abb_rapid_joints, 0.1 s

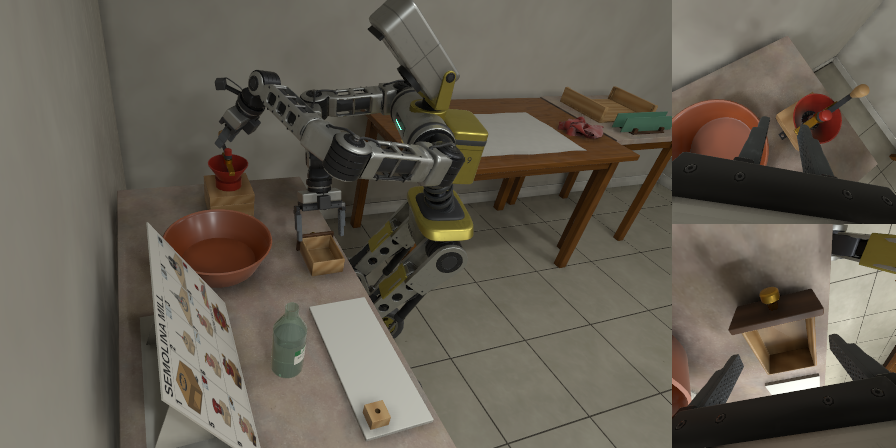R joints 84 -6 -96 88 -91 63 -13, 323 189 75, -10 36 -93, -97 -26 0, 110. L joints 104 29 -86 82 -93 72 25, 588 76 284, 47 -27 -84, -50 -87 0, 37. Torso joints 356. Base. Camera 472 1246 856, -14 -81 -57, -99 9 12
T_ROB_R: MoveAbsJ [84.0,-5.6,-95.6,87.5,-91.0,63.2,-12.8], vmax, fine, tool0;
T_ROB_R: g_MoveTo 110.0;
T_ROB_L: MoveAbsJ [104.2,28.9,-86.4,81.8,-92.6,72.3,25.5], vmax, fine, tool0;
T_ROB_L: g_MoveTo 36.9;
Set_torso [355.6];
Set_base [0.0,0.0,0.0];

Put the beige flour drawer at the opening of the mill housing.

T_ROB_R: MoveAbsJ [82.1,-5.6,-97.3,86.9,-92.6,61.6,-13.2], vmax, fine, tool0;
Set_base [0.1,0.1,0.0];
